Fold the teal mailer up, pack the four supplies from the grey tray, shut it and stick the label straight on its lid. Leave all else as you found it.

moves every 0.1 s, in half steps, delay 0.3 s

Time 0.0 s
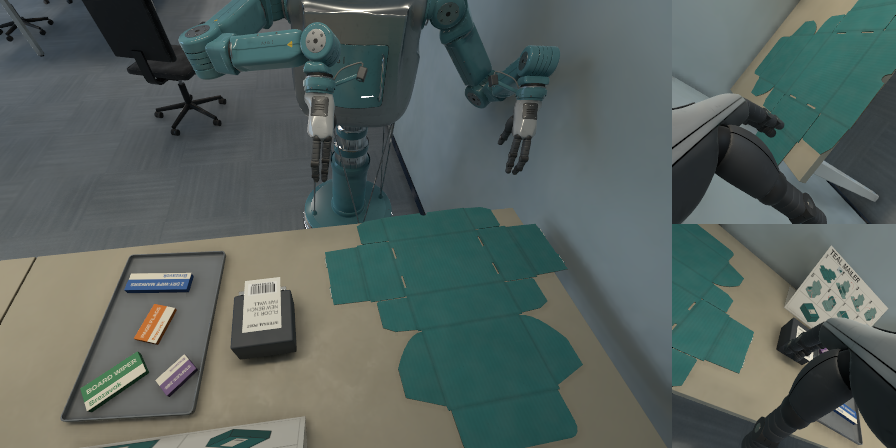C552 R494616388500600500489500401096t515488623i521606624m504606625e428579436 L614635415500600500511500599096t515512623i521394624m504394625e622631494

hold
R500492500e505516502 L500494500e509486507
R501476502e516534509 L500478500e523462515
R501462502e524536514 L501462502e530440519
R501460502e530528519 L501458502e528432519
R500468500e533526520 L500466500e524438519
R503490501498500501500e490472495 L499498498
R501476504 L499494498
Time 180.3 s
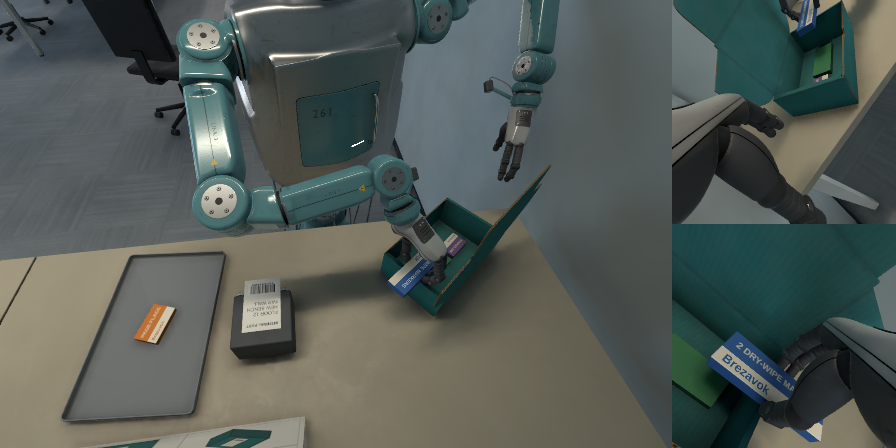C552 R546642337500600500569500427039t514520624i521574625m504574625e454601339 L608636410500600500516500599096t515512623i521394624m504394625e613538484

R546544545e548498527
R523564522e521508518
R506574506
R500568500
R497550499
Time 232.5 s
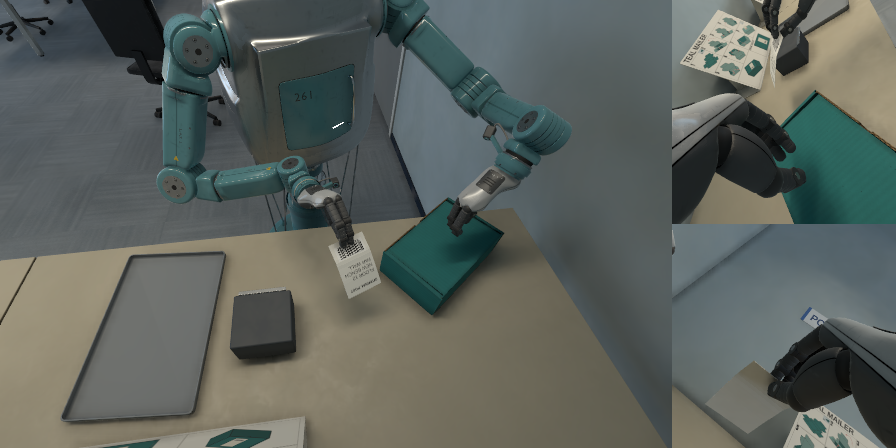C552 R508626339543547423523412459000t515542623i521553624m505554624e409635387 L570632356500600500578500563021t515471625i521435625m504435625e589603436

B511495542
B507497526
B502499510
hold
hold
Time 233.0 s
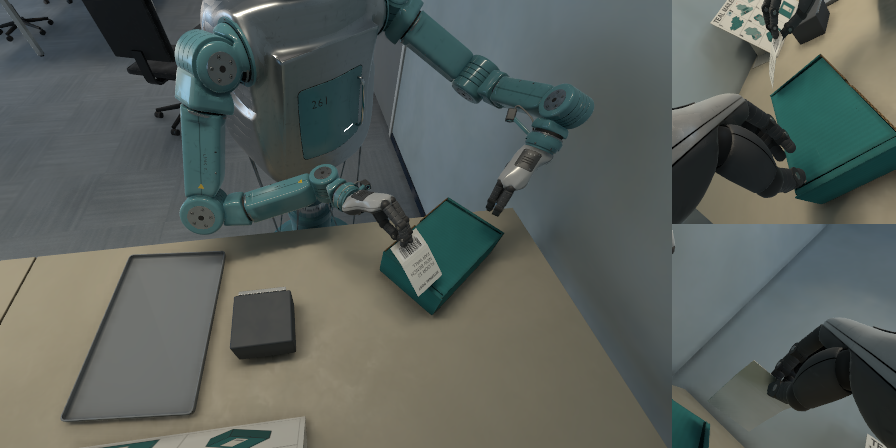C552 R536626340558547434531412465000t516542623i521553624m505554624e428635366 L593632370499600500562501578021t515471625i521435625m504435625e593603453

hold
hold
hold
R501500502
R507500508 L499500498
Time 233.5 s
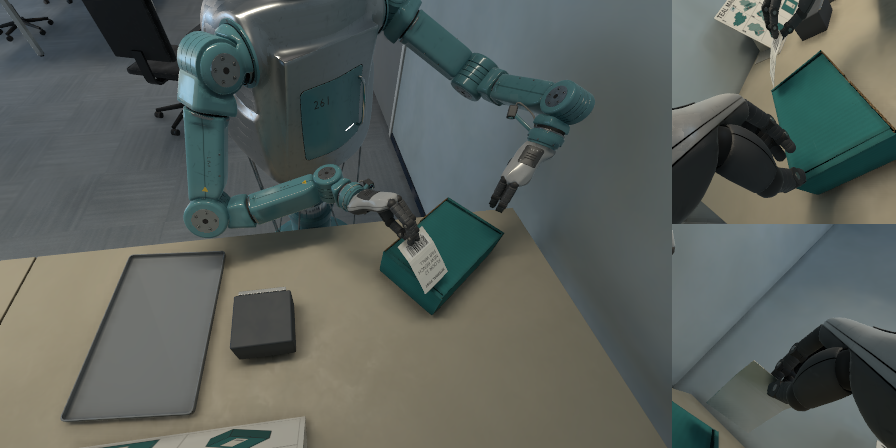C552 R537626340560547435532412465000t516542624i521553624m505554624e429635365 L594632372500600500561500579021t515471625i521435625m504435625e593603454

R519502517500502500500 L499500498500502500500
R540506532 L499500498
R557508545500502500500 L499500498502502499500
R566508553 L501500497
R565506551e572512533
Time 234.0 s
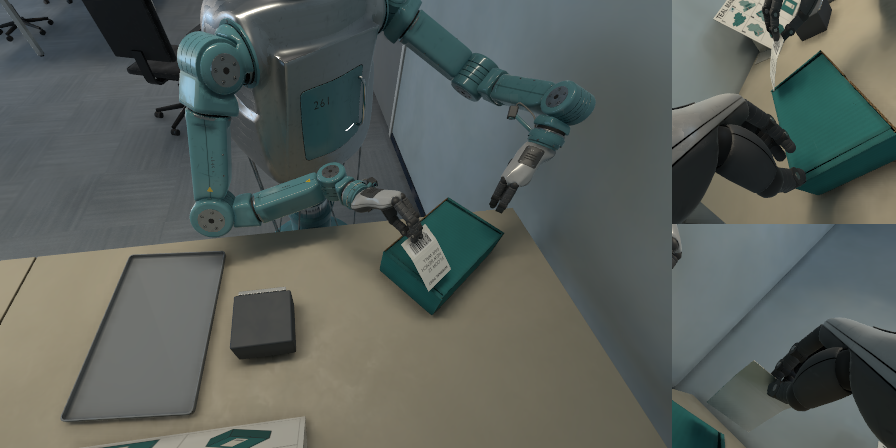C552 R540626343559547434531412465000t516542624i521553624m505554624e432636366 L594632371500600500562500579021t515471625i521435625m504435625e593602454

R550506539
R533504526
R516502513
hold
hold
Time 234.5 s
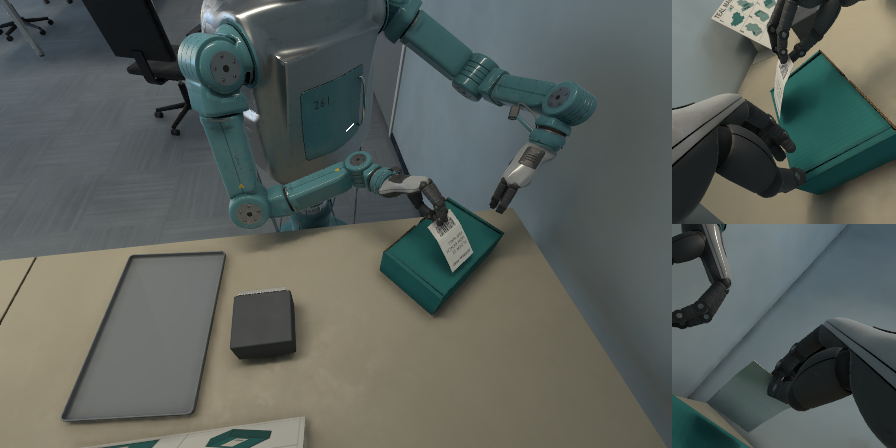C552 R556628355559547434531412465000t516542624i521553624m505554624e449640375 L594632371500600501562500578021t515471625i521435625m504435625e593602453

hold
hold
R494510502500498500500
R491518505
R493520505500498500500
R497520503 L497502497
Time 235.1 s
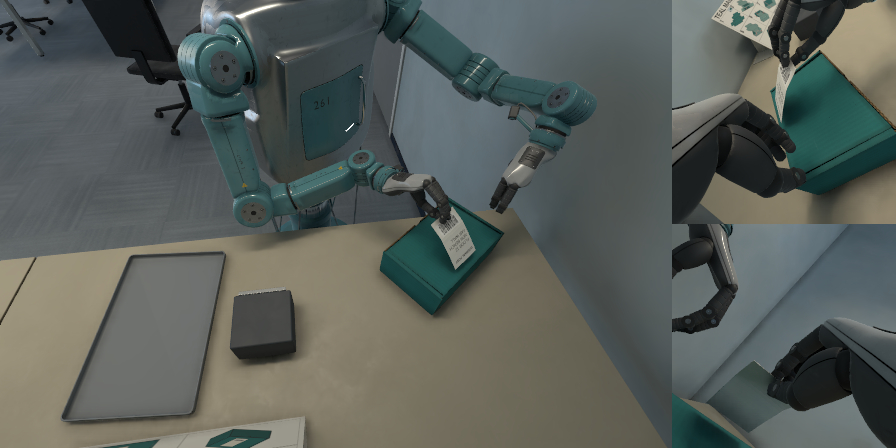C552 R557629356559547434531412465000t516542624i521553624m505554624e451640377 L594632371500600500562500578021t515471625i521435625m504435625e593602453

R496522506 L480506486
R491524510 L459510470
R489526510 L438514452
R491526510 L423518441500498500500
R491528510 L417522437
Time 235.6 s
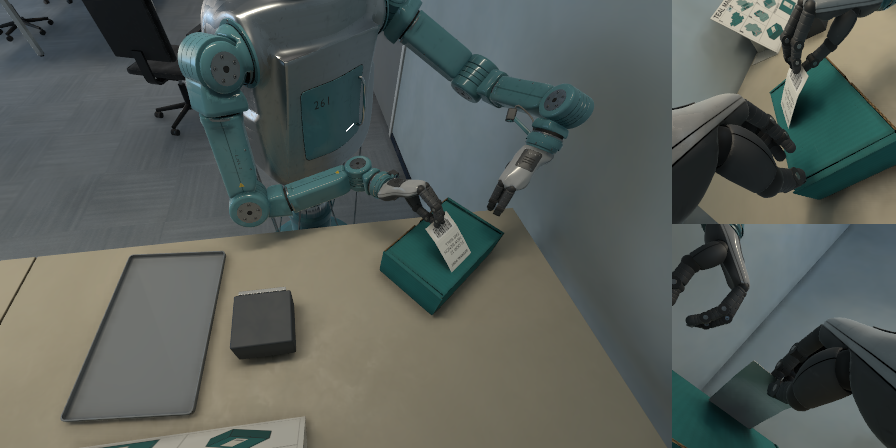C552 R555634358560547435532412465000t516542624i521553624m505554624e448641377 L591633369500600501562500578021t515471625i521435625m504435625e592602452

R492530507 L417522437
R494528506 L426526444
R496528506 L440530454497498499500
R497518503 L465532474
L486532492
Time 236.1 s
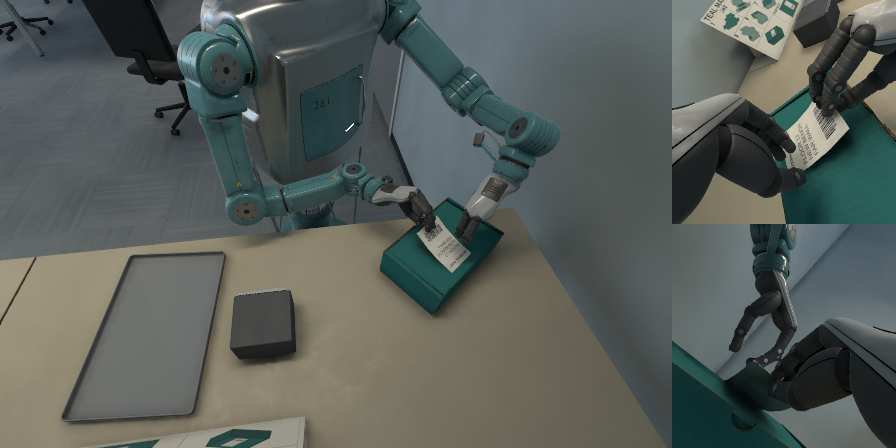C552 R553642360560547435531412465000t516542624i521553624m505554624e446641379 L570638353500600501561499579021t515471625i521435625m504435625e583605440

L499528498
L500522500
L500518500
L501518502
L501522502
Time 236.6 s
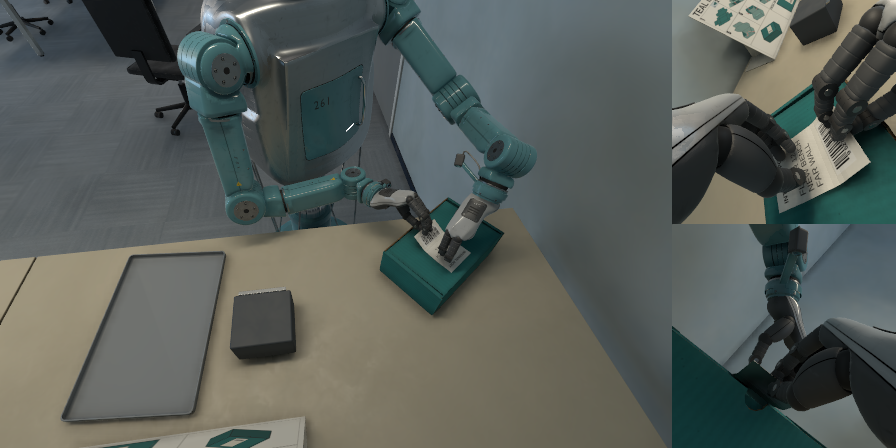C552 R552645361560547435532412465000t516542624i521553624m505554624e445641379 L564646348500600500561500580021t515471625i521435625m504435625e577608435

Rt500506498i500497499m500498499 L501528502
R502494499501500502500t500502500i500499500m500499500
R505492496503500503500t500499500i500501500m500501500 L501528504
R505490496506500506500i500501500m500502500 Lt499500500
R505492496510500509500t500501500i500499500m500499500 Li501499500
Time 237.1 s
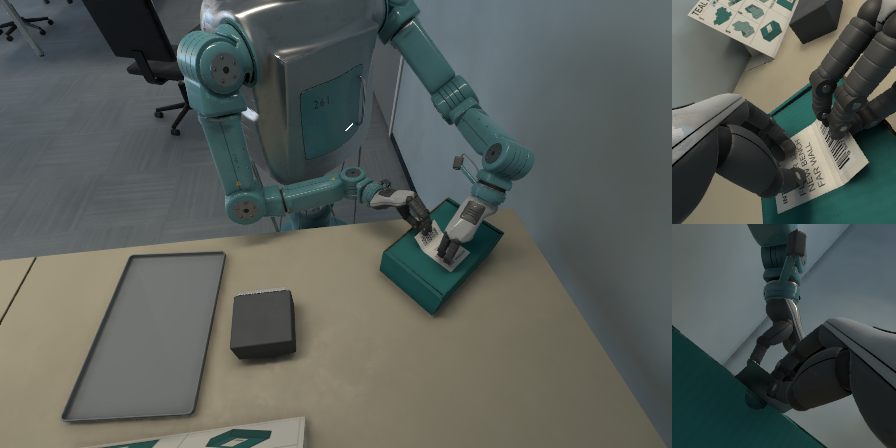C552 R552645361560547435532412465000t516541624i521553625m505554624e445641379 L564647348501600499561500580020t516471624i521436625m504435625e576608435

R501494497512500510500t500501499i500501500m500501500
R500494500512500510500t500499499i500502500m500502500
R499494503512500510500t500492499i500509500m500509500e501500502
R496494506510500509500t500490499i500509501m500509501
R494496506507500508500t500491499i500508501
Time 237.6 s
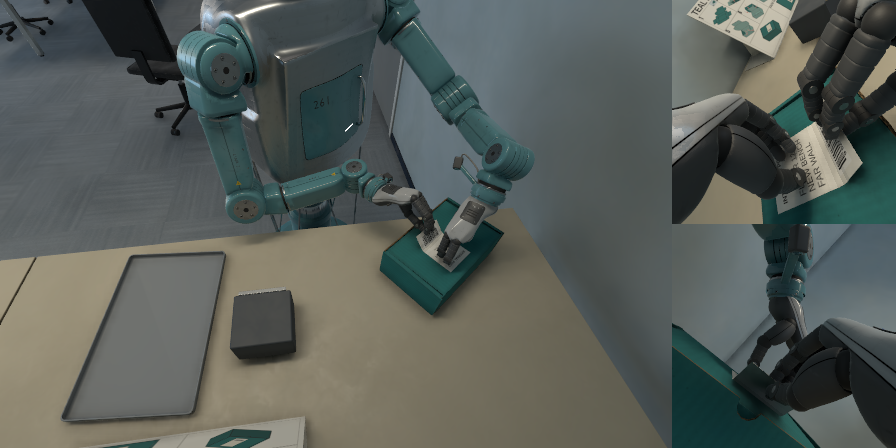C552 R553644360556556439538417458001t516538625i521554625m505554625e445642380 L564647348501600500561500580021t516471624i521436625m504435625e576608435

R491496512507500508500t499495499 Lt499498500i499500500
R488496515506500506500 Lt499493499i499503500m500502500
R488496515505498502500t499499499m499501500 Lt499489497i499506498m500503499
R488498515 Lt498489497i500506498
R488498513503500501500t499501500 Lt498492498i500504499
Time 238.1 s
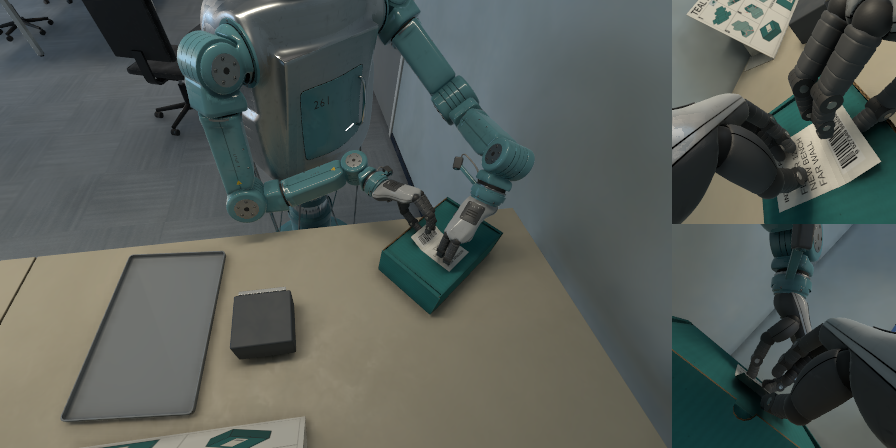C552 R551643361551565444544424452022t516526624i521564626m505564625e446642381 L563647348500600500561500579020t518471624i521436625m504436625e576608435

R493502505t500503501 Lt498499500i500500501m500500501
R497502503 Li500498501m500499501
hold
Lt498502501i500496501
Lt498503501m500498501
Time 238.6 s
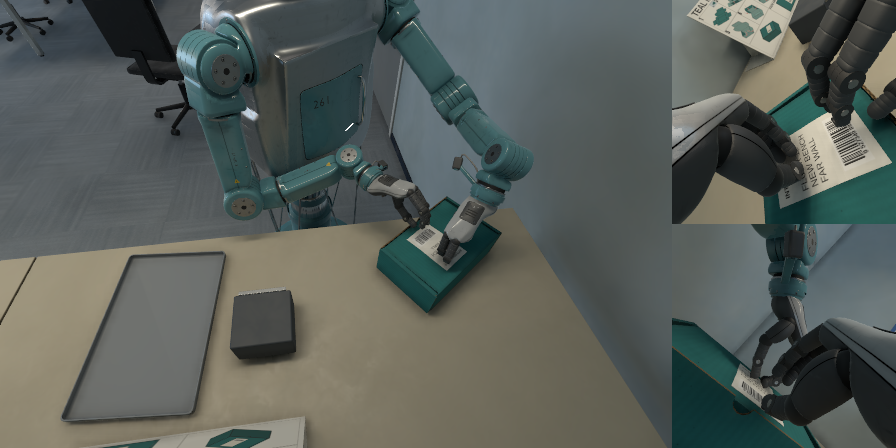C552 R549643365550567445545426451022t515527624i521564626m504564625e443642383 L564648348500600499561501579009t518464622i521442624m504439624e576608435

Lt498504501i500495501
Lt498505502
Li500495502m500497502
hold
R502502495 Lt498506502
hold
L503526503
Li500495501
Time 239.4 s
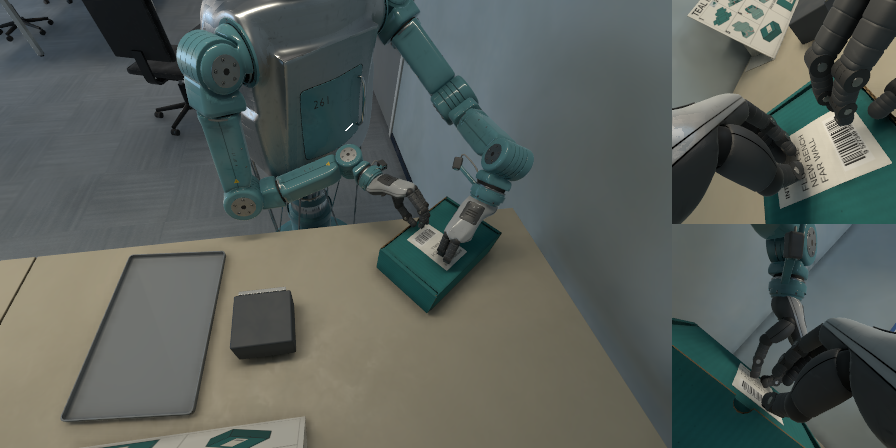C552 R549643365550567445545426451020t515529624i521564626m504564625e443642384 L564647348500600499561501579010t518464623i521441624m504439624e576608435

hold
R499496498t500497500i500503500m500503500 L502512506
R496484499 L499490509t498507501i500494501m500496501
R483474494497500497500t500495500i500505500m500505500 L487476517503502501500t498508501i500494501m500495501
R460468483490502491500t500491500i500510500m500509500 L471476525500506500500t499505501
R440474469484504487500e439488467 L469496526500508500500
R423484453481504483500i500506500e420478455 L481516518m500499500
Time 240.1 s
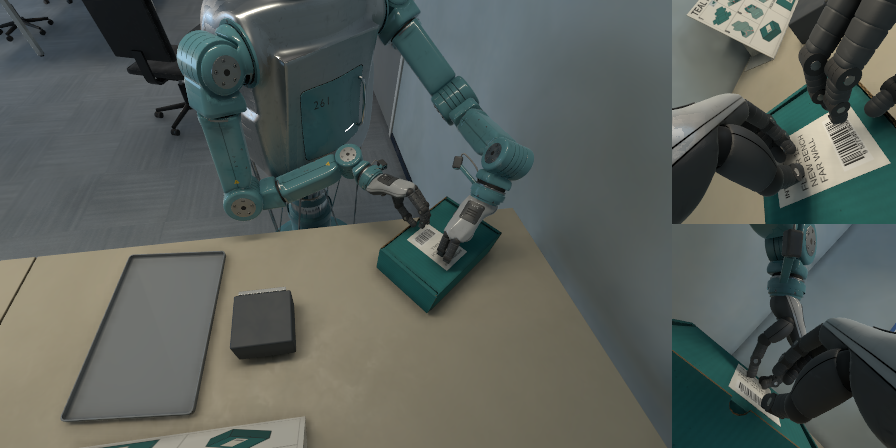C552 R548642364550567445545426451024t515527624i521566626m504566625e443642383 L564647348500600500561500580017t516468624i521437625m504437625e577609436

R417490443481504483500t500498500i500501500e412470451 L493524509
R418490438484504487500t500494500i500505500m500506500e414462451 L497522503
R423486434490502491500t500489500i500510500m500511500 L498518501
R429480428494502496500
R432478425 L499504503t500503499i500497500m500497500
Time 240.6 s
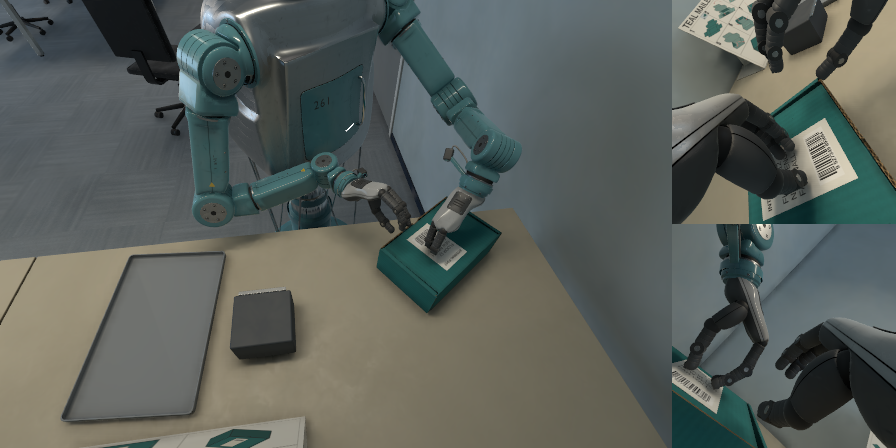C552 R532635354556553436534415460042t515518624i521576626m504575625e426638374 L558647354500600500564500577025t515473625i521433625m504433625e578612440

R435478428 L496488506
R446480441e451434452 L487476517
R463486458 L474478533t500501500
R478492476 L473498536
R492498490 L480516522
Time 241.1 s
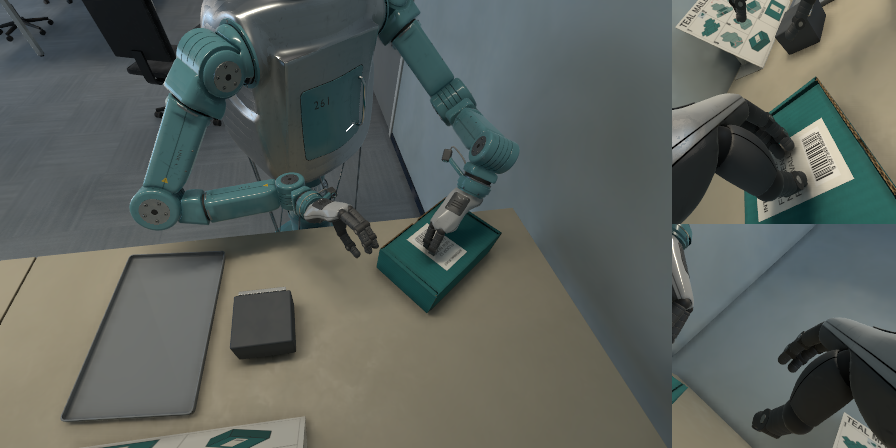C552 R512630335557547433531412464063t515508624i521585626m504586625e405622360 L557647354500600501564499577029t515475624i521431625m504431625e578612440

L491524510
L499524503
L500518500
L500510500
Lt500497500i500501500
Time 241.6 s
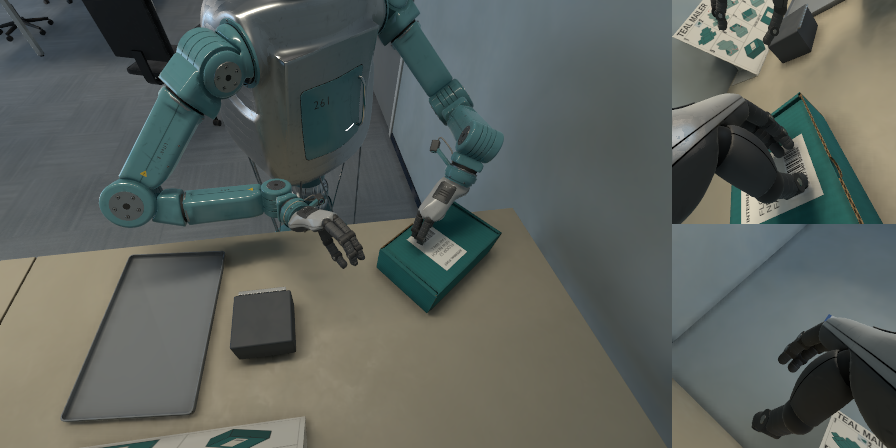C552 R507627329557547433530412464063t515508624i521585626m504586625e401614355 L552647361500600500564500577031t515476624i521430625m504430625e578616446

Lt501491499i500504500m500502500
R500500500 Lt501486497i500508498m500503499
Lt501486497m500504499
Lt500494499i500505499m500502500
Lt500502501i500499501m500500501
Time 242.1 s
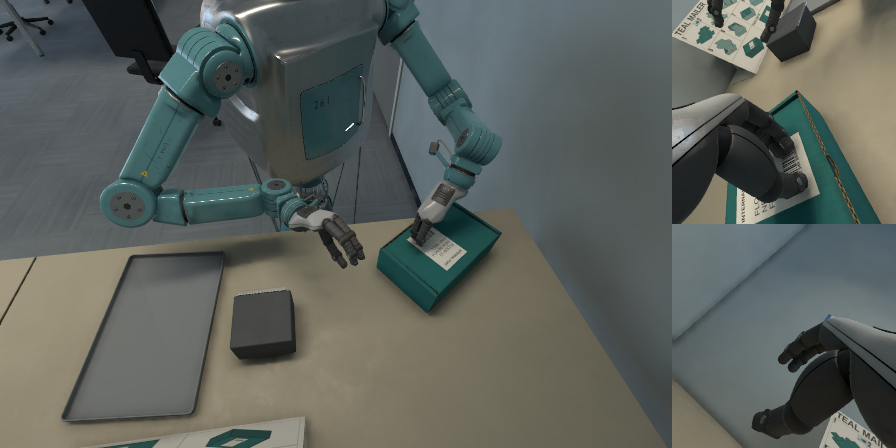C552 R507627329557547432530412464063t515508624i521585626m504586625e401615356 L552648361500600500564500577027t515474624i521432625m504431625e578616446

Lt499512503i500493502m500497502
R500500500 Lt499512502i500492502m500496502
Lt499513502i501491502m500496502
R500500500 Lt499512501i501493501m500496502
Lt499510501i501493501
Li500494501m500496502
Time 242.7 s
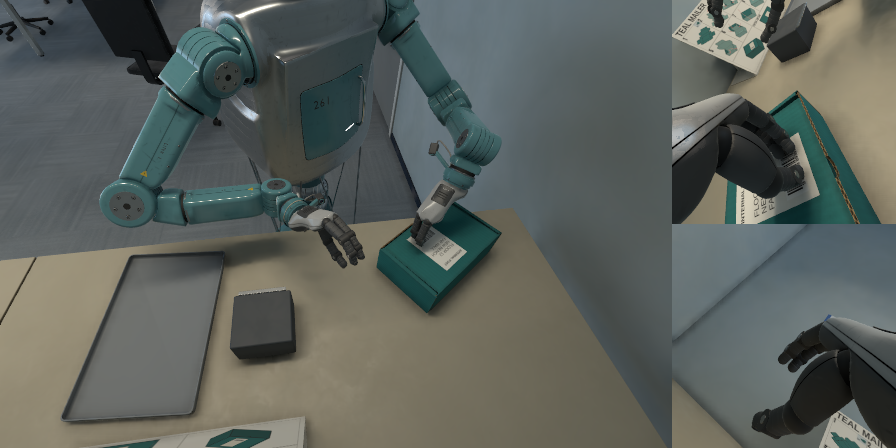C552 R507627329557547432530412464063t515508624i521585626m504586625e401615355 L552648360500600499564501577021t516469623i521434625m504432624e578616446

L502508499t500509501i500492501m500492502
L502494499t500511501i500489501m500488502
L503478503t500507500i500491500m499489501
R500500500 L513456512500496500500t500504500i500493499m500489500
L529446528500492500500t500502499m500495499
